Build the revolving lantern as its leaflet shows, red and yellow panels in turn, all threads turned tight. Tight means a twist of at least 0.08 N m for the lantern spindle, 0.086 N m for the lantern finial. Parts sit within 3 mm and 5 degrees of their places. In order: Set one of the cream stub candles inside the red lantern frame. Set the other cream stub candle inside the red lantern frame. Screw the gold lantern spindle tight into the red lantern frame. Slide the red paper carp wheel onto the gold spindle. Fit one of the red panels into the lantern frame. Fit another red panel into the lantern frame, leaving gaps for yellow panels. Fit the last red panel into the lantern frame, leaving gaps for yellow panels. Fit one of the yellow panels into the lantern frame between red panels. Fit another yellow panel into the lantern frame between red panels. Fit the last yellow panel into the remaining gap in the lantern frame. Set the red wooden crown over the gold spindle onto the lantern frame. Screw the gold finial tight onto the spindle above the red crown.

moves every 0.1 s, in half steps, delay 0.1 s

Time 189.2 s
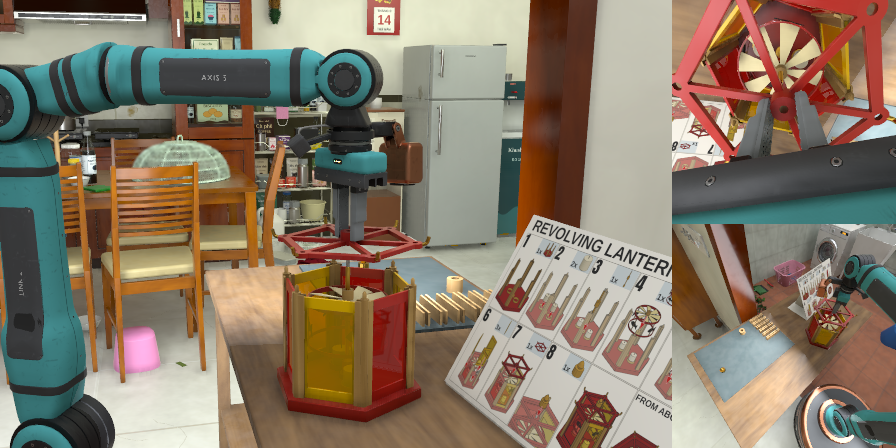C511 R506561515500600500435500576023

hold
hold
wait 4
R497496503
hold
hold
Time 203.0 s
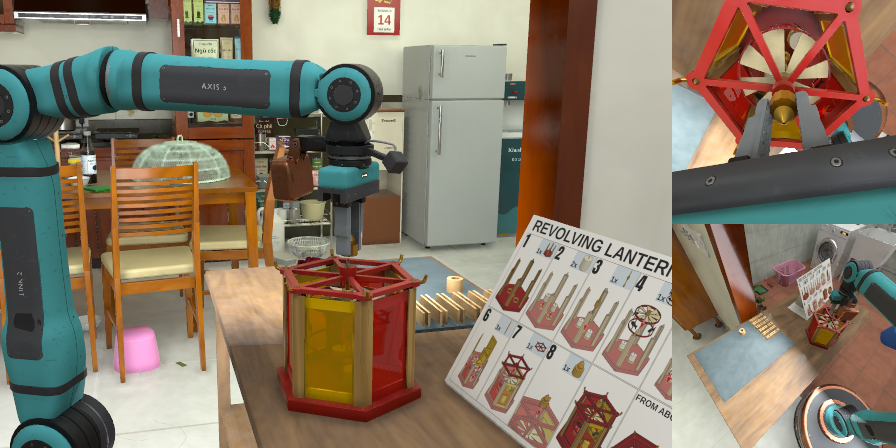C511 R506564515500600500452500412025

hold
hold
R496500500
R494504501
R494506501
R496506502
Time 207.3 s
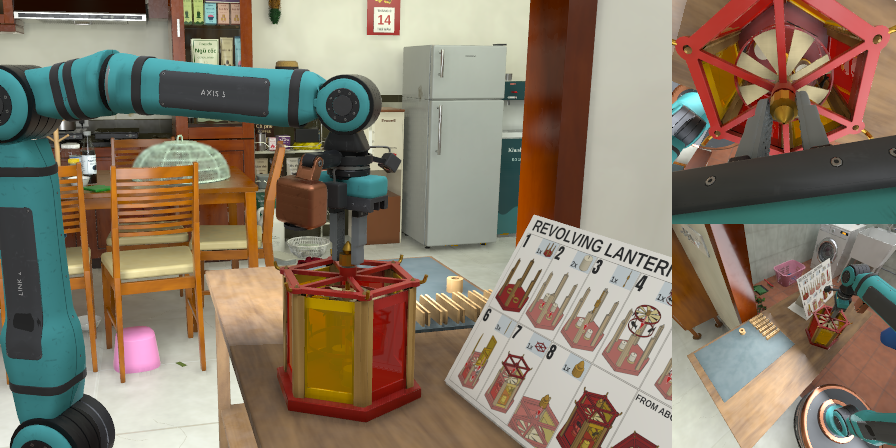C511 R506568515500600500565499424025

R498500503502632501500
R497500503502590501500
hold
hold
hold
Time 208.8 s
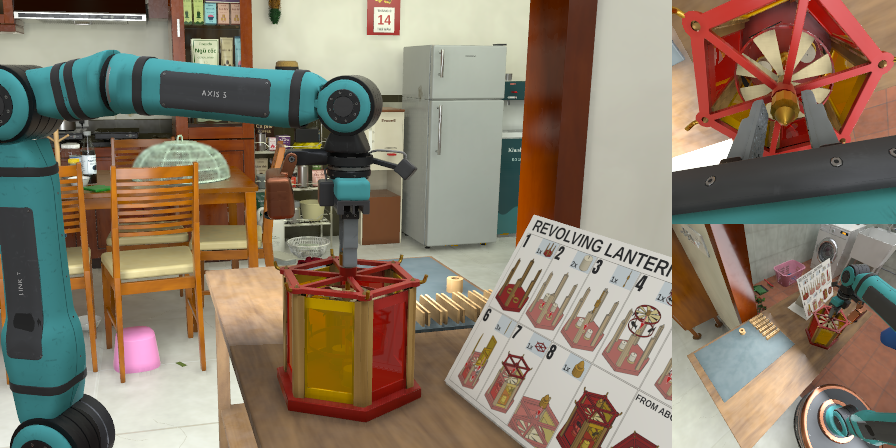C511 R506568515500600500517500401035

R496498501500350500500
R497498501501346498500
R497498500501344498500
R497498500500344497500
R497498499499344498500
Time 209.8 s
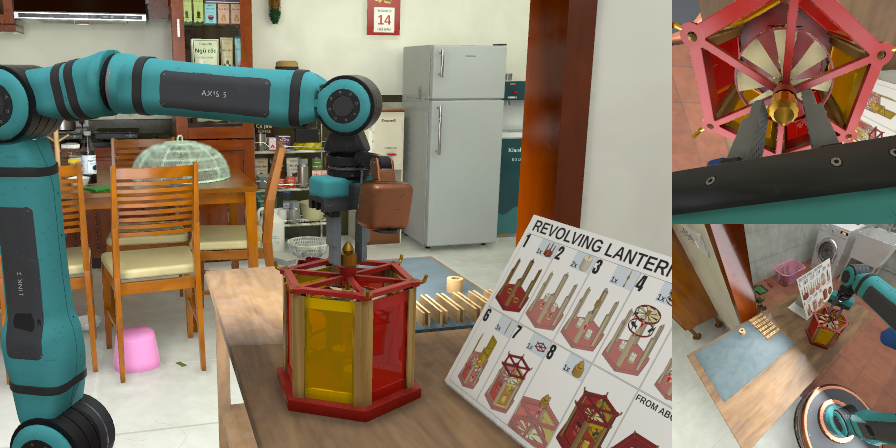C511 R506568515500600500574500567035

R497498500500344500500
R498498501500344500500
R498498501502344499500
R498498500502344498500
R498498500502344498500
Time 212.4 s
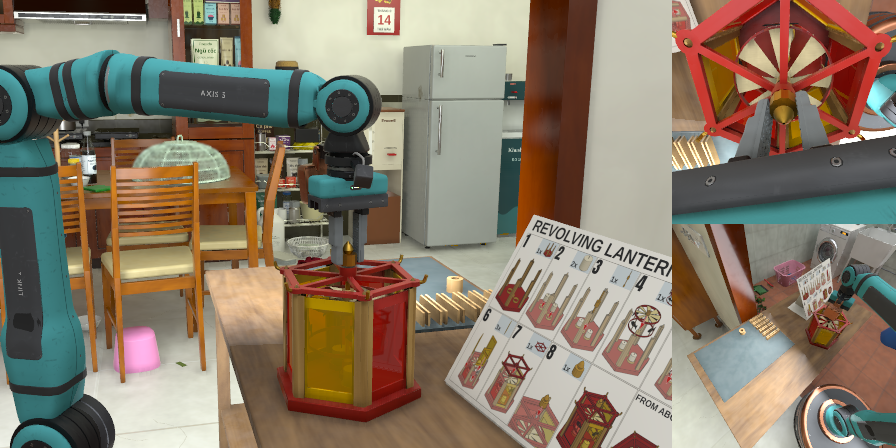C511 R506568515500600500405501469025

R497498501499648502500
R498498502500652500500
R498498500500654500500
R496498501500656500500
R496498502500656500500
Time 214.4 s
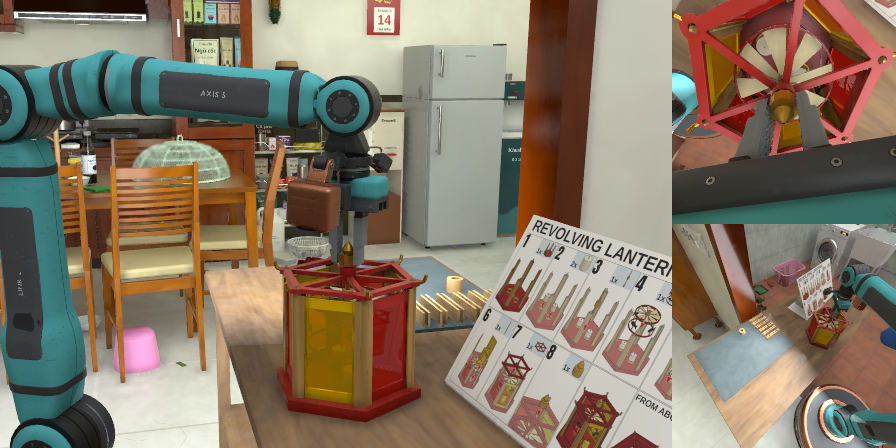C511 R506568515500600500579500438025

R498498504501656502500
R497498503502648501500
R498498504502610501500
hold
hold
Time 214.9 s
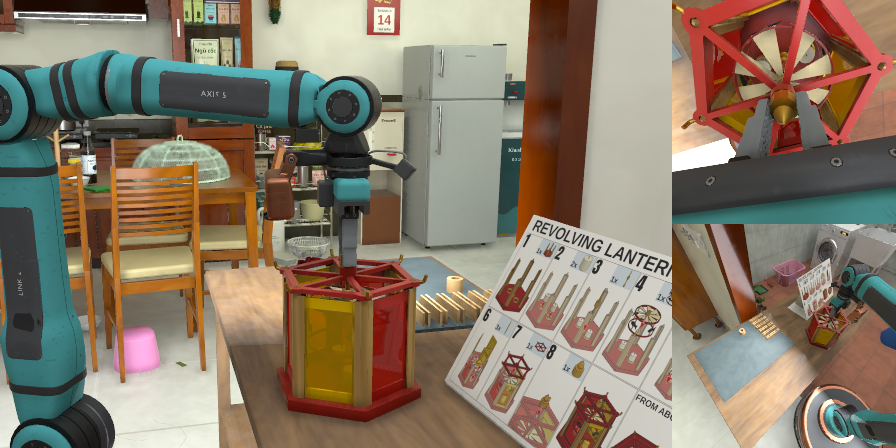C511 R506568515500600500504500400025

hold
hold
hold
R498498502500500500510
hold
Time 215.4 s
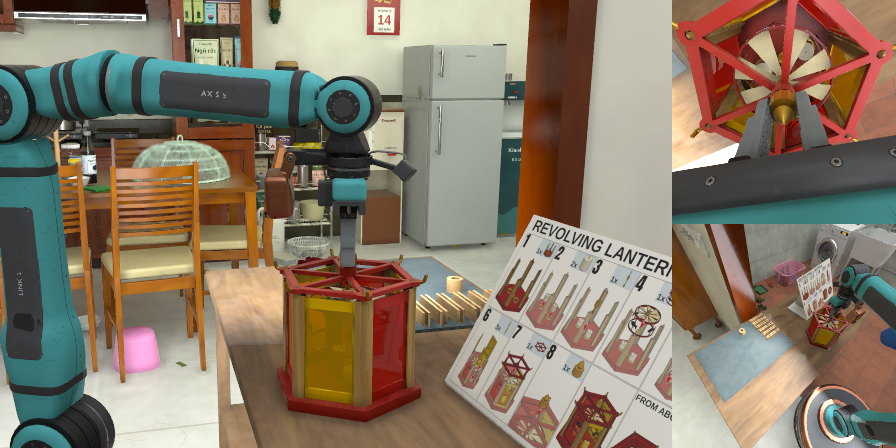C511 R506568515500600500500500400025

hold
hold
R498496500502492500500
R498496502502454500500
R498498502500408498500
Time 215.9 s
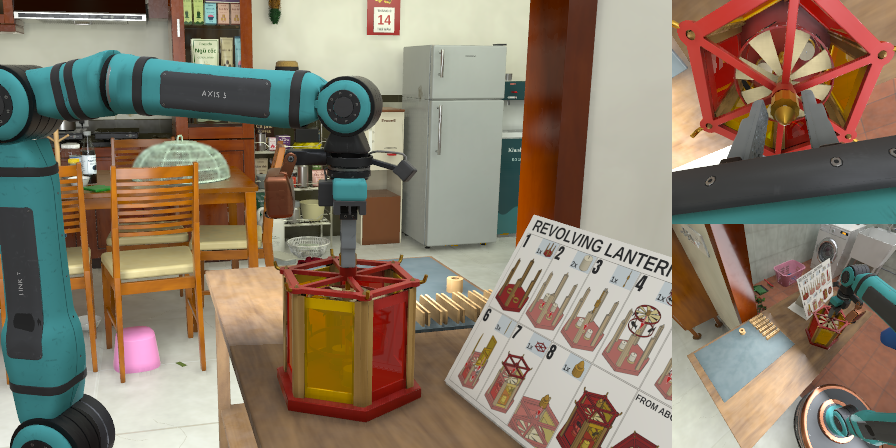C511 R506568515500600500505500400035

R498498502500372498500
R498498502500354498500
R497498501500348500500
R497498501500344500500
R497498500499344499500
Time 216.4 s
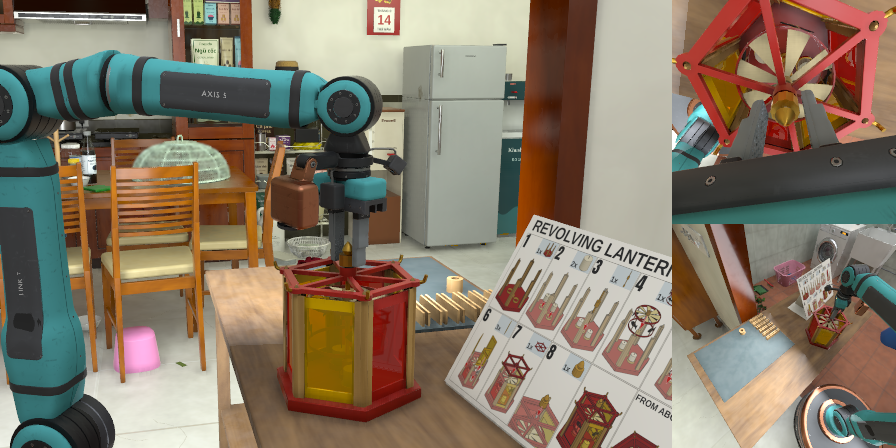C511 R506568515500600500576500435035

R497496499499344498500
R498496501499344498500
R498496500500344498500
R498498500502344500500
R496498501500344500500
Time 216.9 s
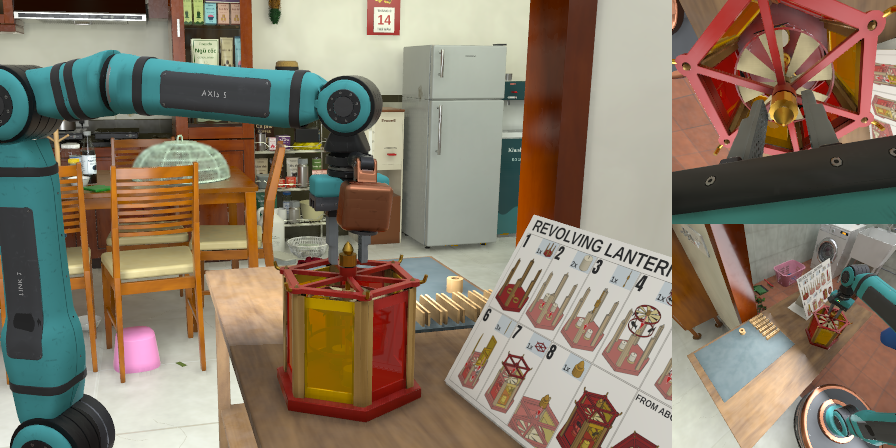C511 R506568515500600500590500543035

R497498501501344498500
R497498500501344498500
R497498500502344499500
R498498501502344499500
R498498501502344499500
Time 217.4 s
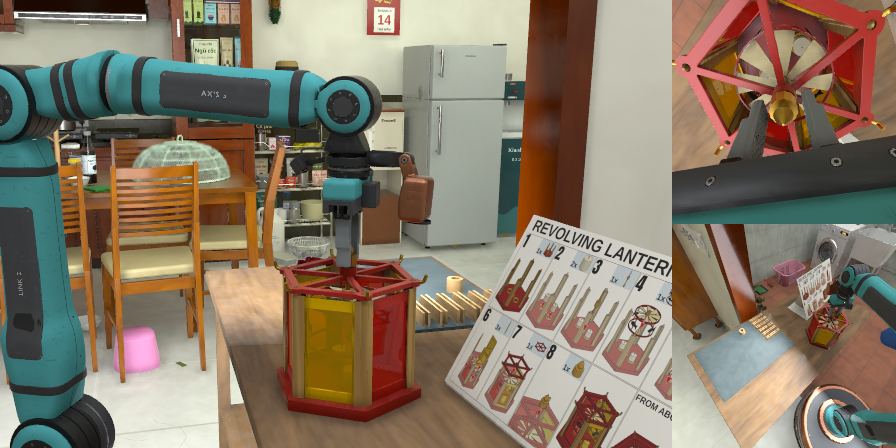C511 R506568515500600500509500600035

R498498502500344498500
R498498500500344498500
R497496501501344498500
R497496501500344500500
R497498500500344500500
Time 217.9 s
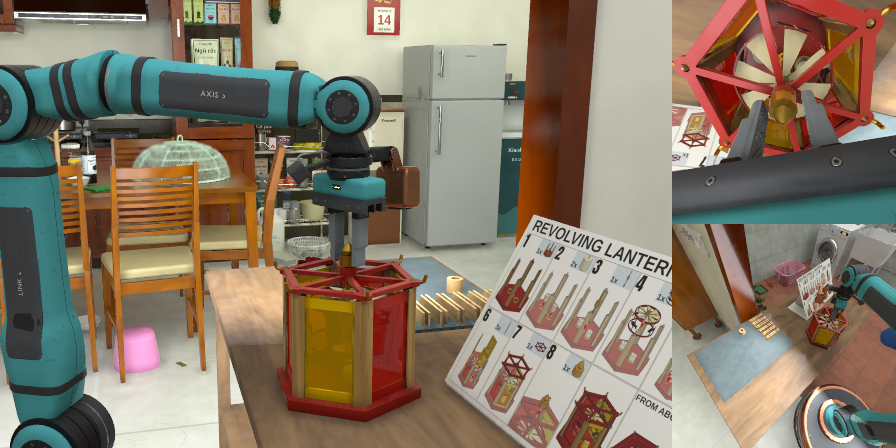C511 R506568515501600500419500558035

R497498500500344500500
R498498501500344500500
R498498500500348500500
R498498502500382500500
R498498502500426500500
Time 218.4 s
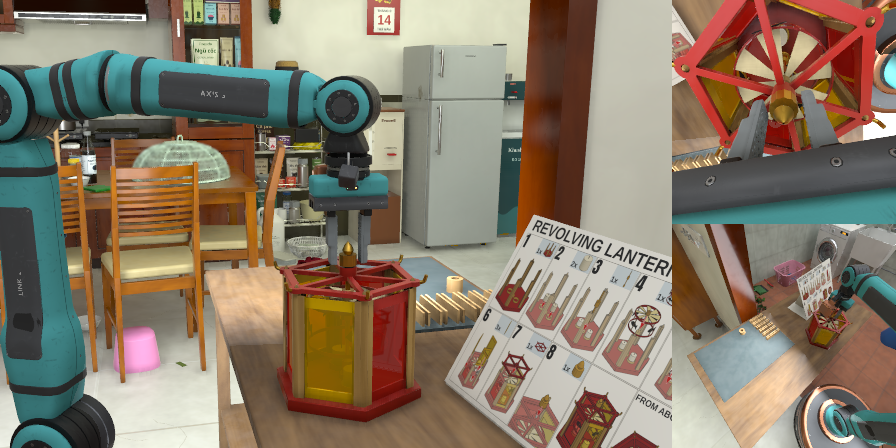C511 R506568515501600500407501463035

hold
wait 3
R497498501500500500465
hold
hold
hold
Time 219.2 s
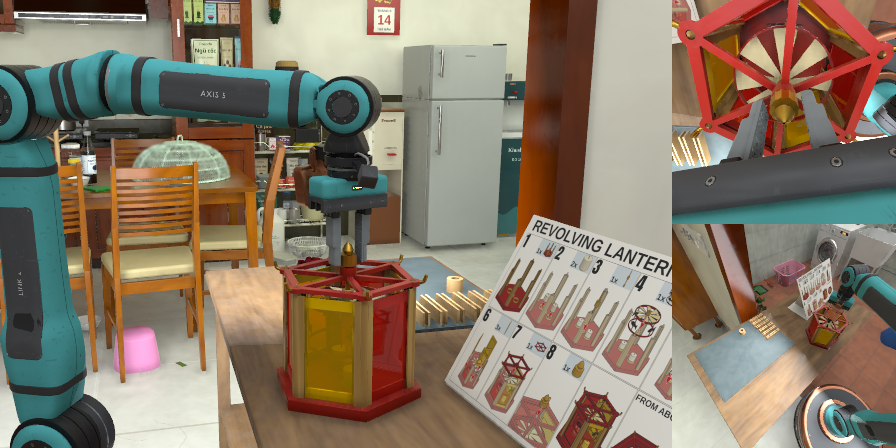C511 R506568515500600500414500449035

hold
hold
R497496501500504500500
R497496501500538500500
R497496501500584500500
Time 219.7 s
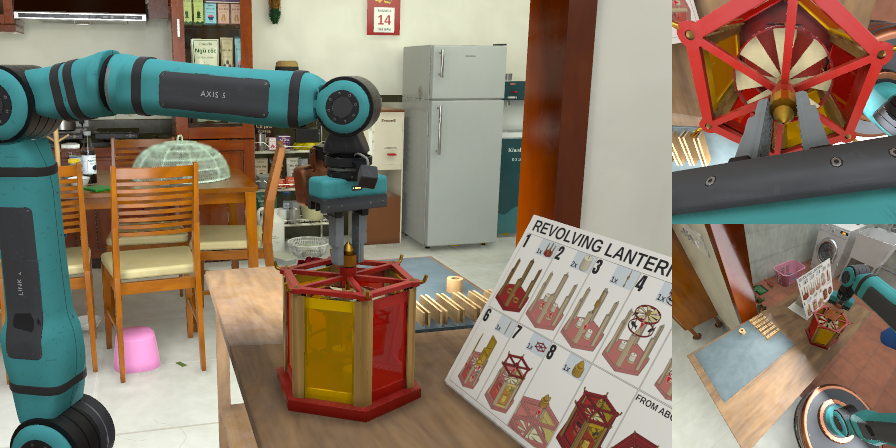C511 R506568515500600500412500453025

R497498501500622500500
R497496501500644500500
R498496500500652502500
R498498500500654502500
R496498501500656502500
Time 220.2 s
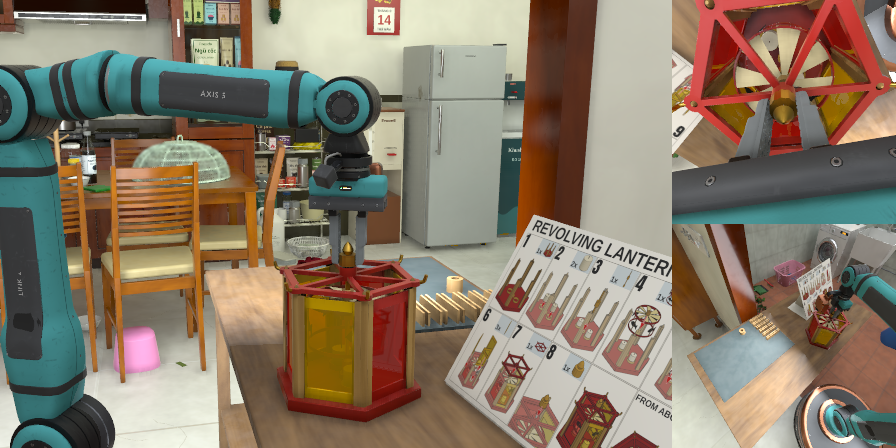C511 R506568515501600500408500539025

R496498502501656502500
R496498501500656500500
R496498502500656500500
R494498501500656500500
R495498502499656502500
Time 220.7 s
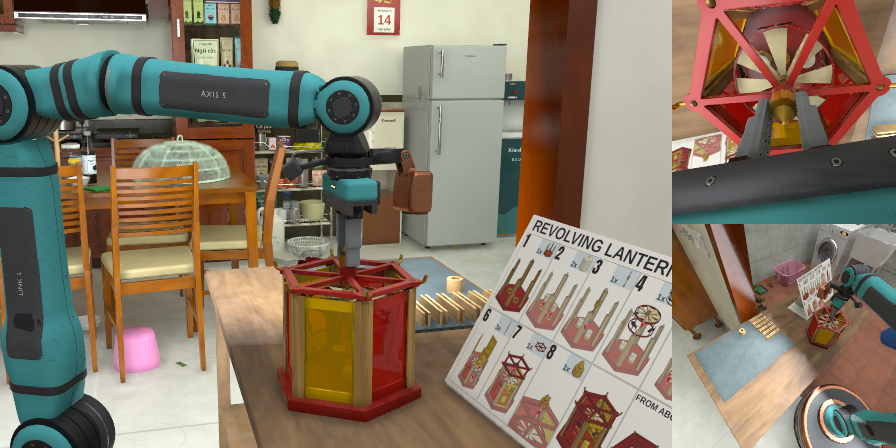C511 R506568515501600500487500599025

R496498501500656502500
R496498502500656502500
R496498501501656502500
R495498503500656500500
R495498504500656500500
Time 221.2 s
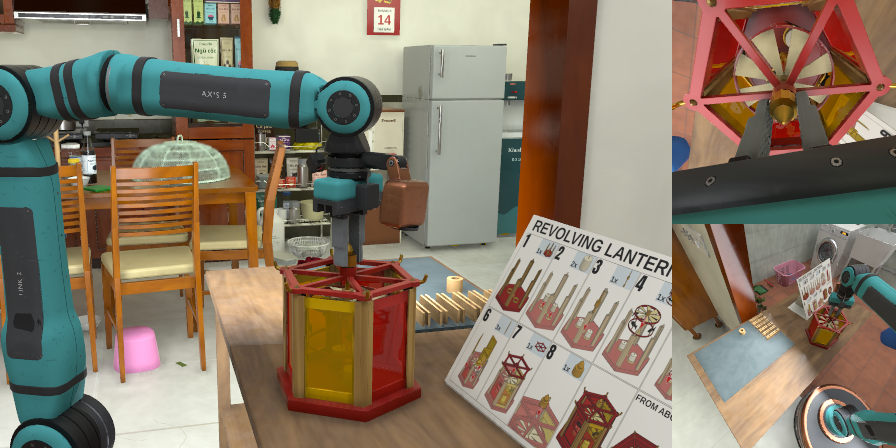C511 R506568515500600500579500562025

R496498505500656500500
R496498503500656500500
R497498503500656502500
R498498504500656502500
R498498502500656502500
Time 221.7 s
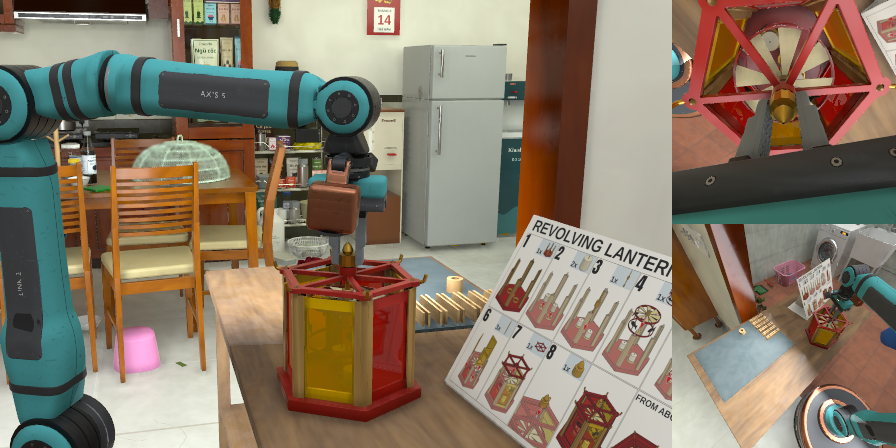C511 R506568515500600500593500463025

R497498503501656502500
R498498504501656502500
R499498504500654500500
R499498502502626501500
R499498502502582501500
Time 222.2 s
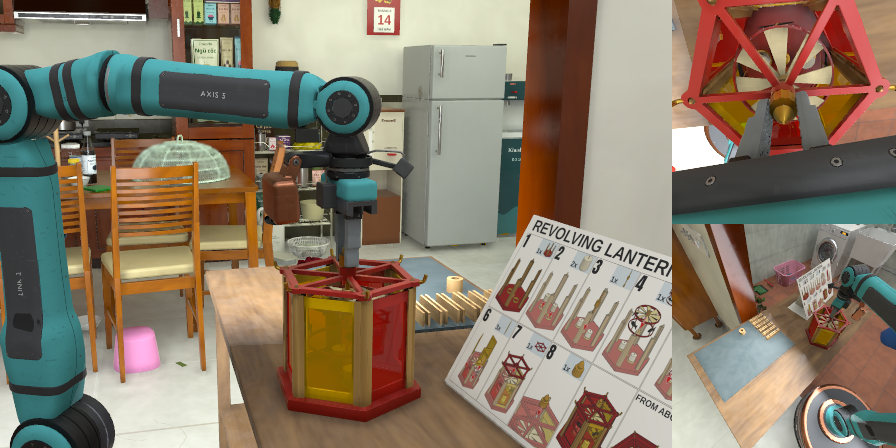C511 R505568515500600500518500402025

hold
hold
hold
hold
R500496502500500500510
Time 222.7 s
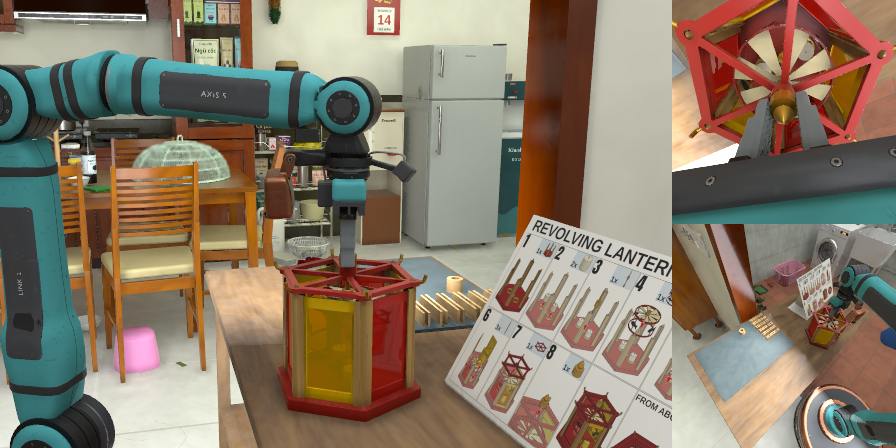C511 R506568515500600500500500400025

hold
hold
hold
R496498500
R496498500500470500500
R496498500502426500500
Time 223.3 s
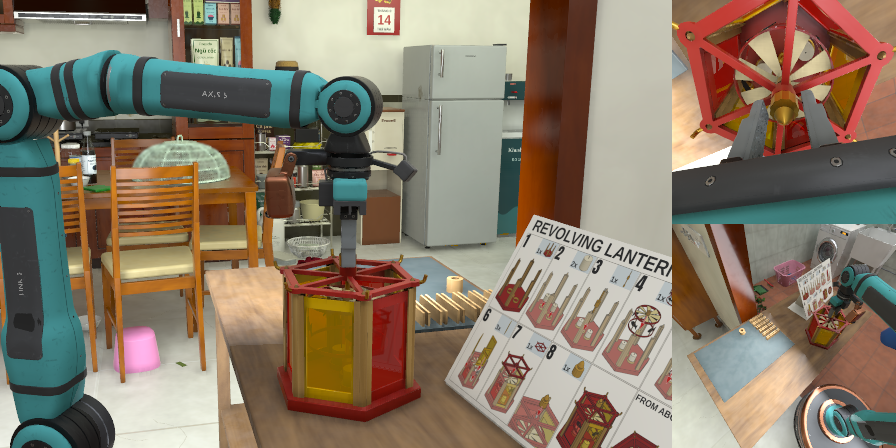C511 R506568515500600500500500400035

R498498500502384498500
R498498502500358498500
R498498501501348498500
R497498501498346499500
R497498500500344500500
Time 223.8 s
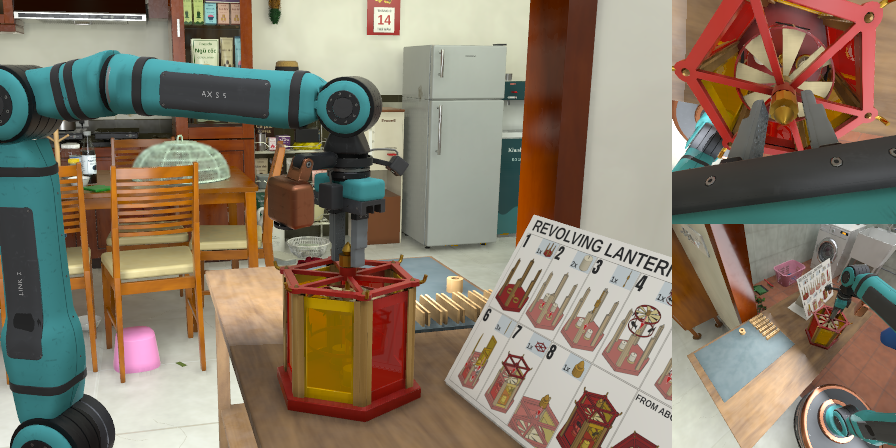C511 R506568515500600500578500437035

R498498501500344500500
R498498501500344500500
R498496501499344498500
R498496500500344498500
R496496501500344498500
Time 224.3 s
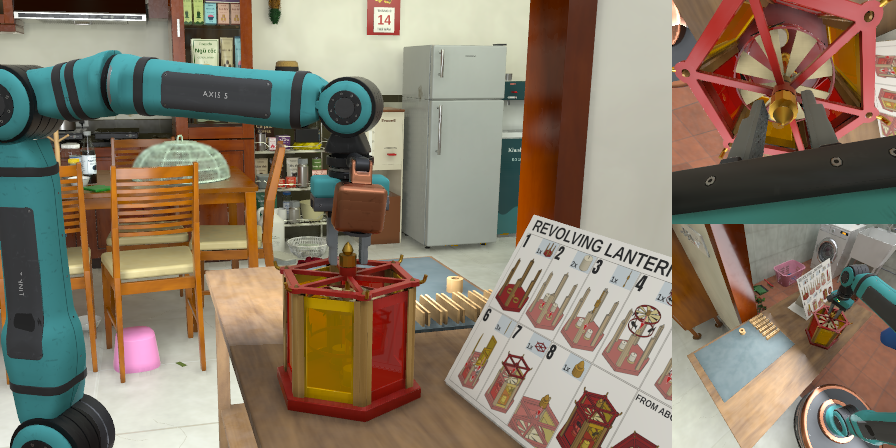C511 R506568515500600500594500535035

R497498501501344498500
R497498501501344498500
R497498500501344499500
R498498501502344499500
R498498501502344499500
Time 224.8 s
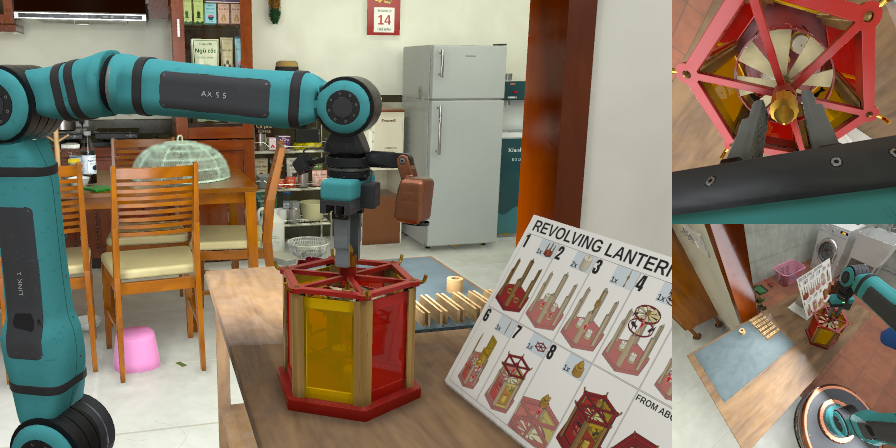C511 R506568515500600500517500599035

R498498500500344500500
R498498500500344500500
R498498501500344498500
R497498501501344498500
R497498500501344498500
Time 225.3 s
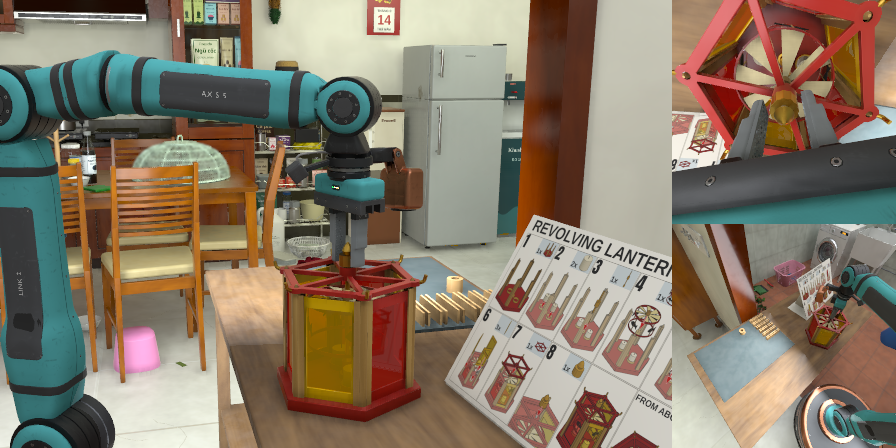C511 R506568515500600500431500572035

R497498500500344500500
R498498501500344500500
R498498501500344500500
R498496502500366500500
R498496502500410500500
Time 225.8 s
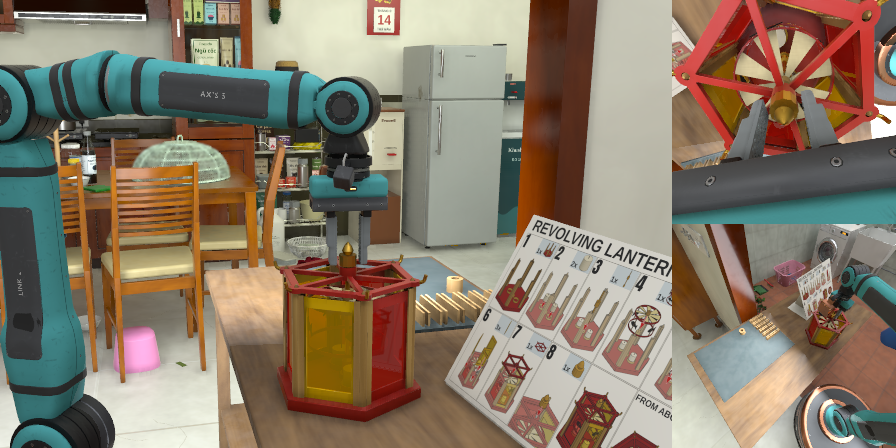C511 R506568515501600500405501468035

hold
R497498501500482500500
hold
hold
hold
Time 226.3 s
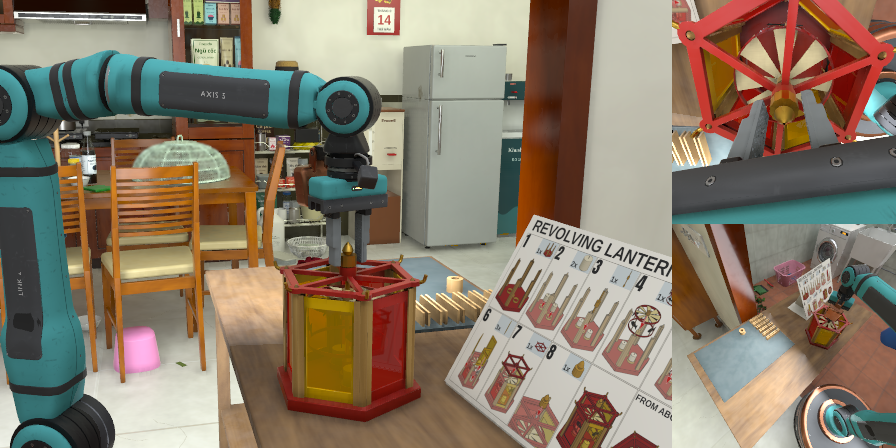C511 R506568515500600500414501450035

hold
R497498501500500500465
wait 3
R497498501500520500500
R497498501499564502500
R497498501499608502500
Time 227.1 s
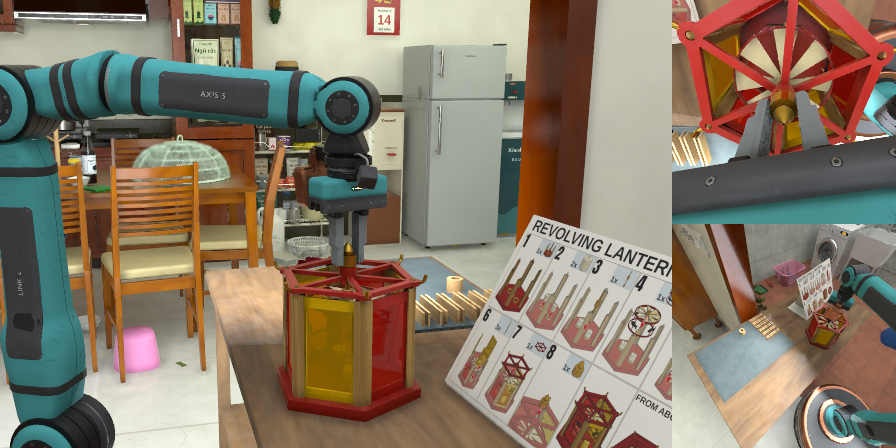C511 R506568515501600500412501453025

R498498499499638502500
R498498499500650500500
R498498500500654500500
R498498500500654500500
R498498501500656500500
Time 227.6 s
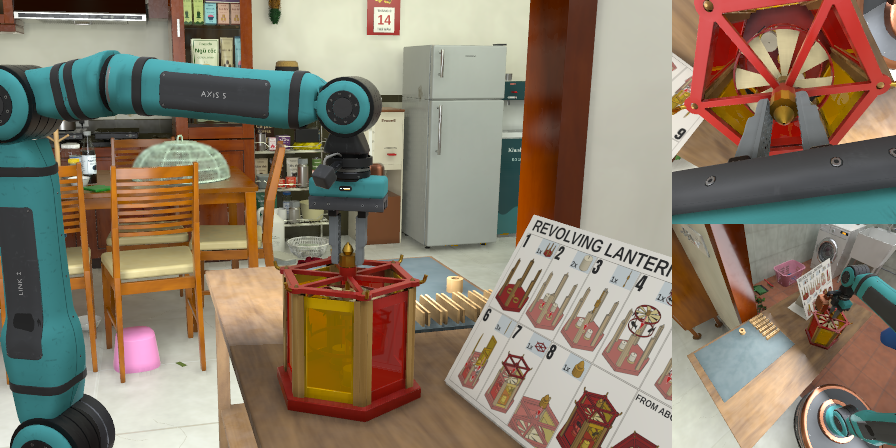C511 R506568515500600500409500541025

R497498499500656500500
R497498500500656500500
R497498500500656500500
R497498501499656502500
R496498501500656502500
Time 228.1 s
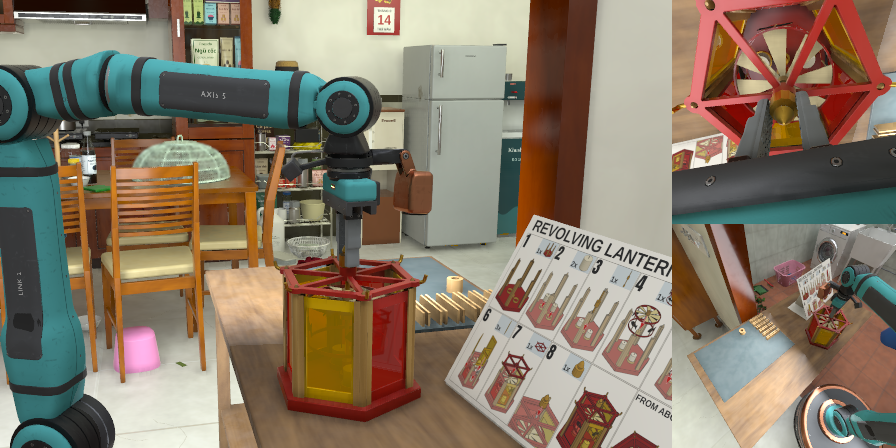C511 R506568515501600500489500599025

R496498502500656502500
R496498501500656500500
R496498502500656500500
R498498501498656501500
R497498500499656501500
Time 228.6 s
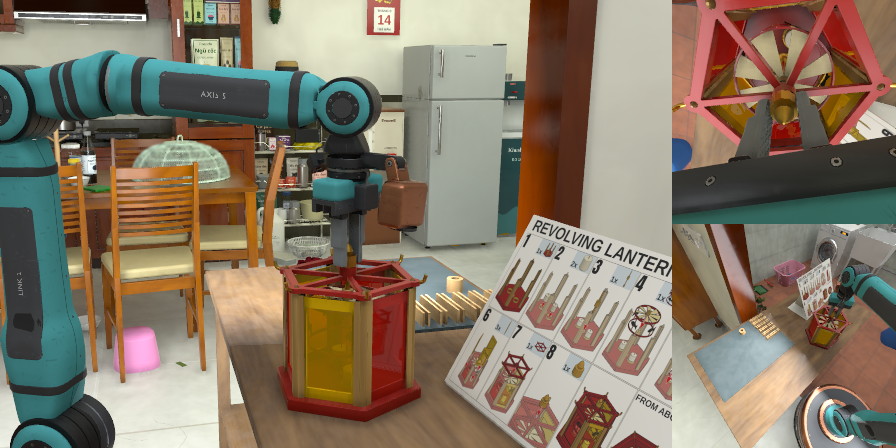C511 R506568515500600500580500560025

R497498501499656502500
R497498501499656502500
R498498502500656502500
R498498502500656502500
R498498501501656502500
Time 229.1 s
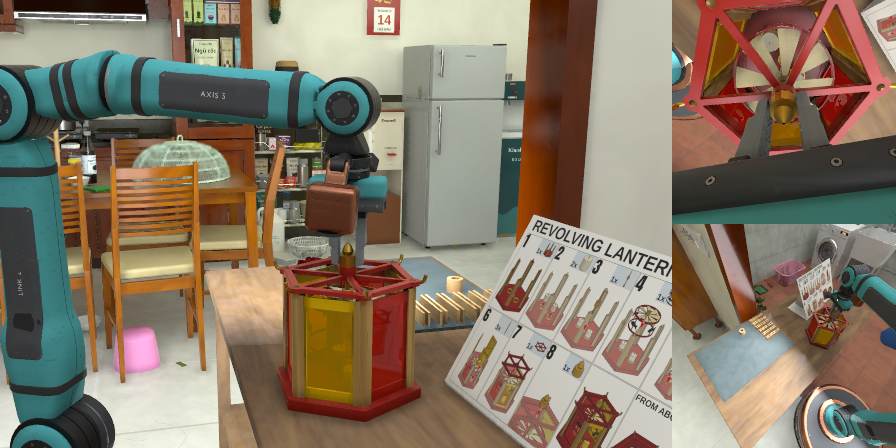C511 R506568515500600500592500461025

R498498501501656502500
R498498501501656502500
R497498500502642501500
R497498501502600501500
R498498501500556500500
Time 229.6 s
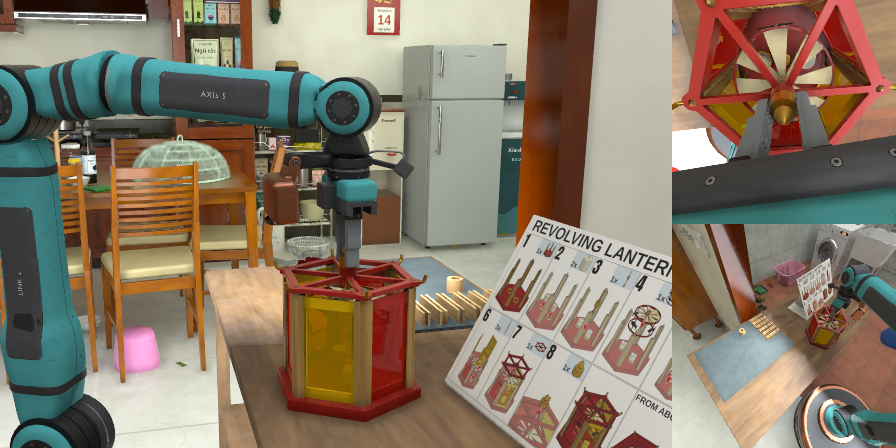C511 R506569515500600500516500401025

hold
hold
hold
hold
R498498500500500500510
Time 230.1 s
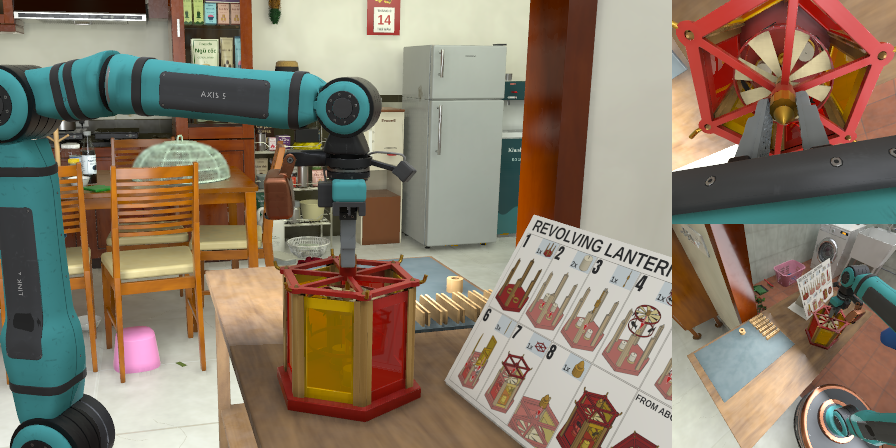C511 R506569515500600500500500400025

hold
hold
hold
R498496502500486500500
R498496502500446500500
R498496502500404500500
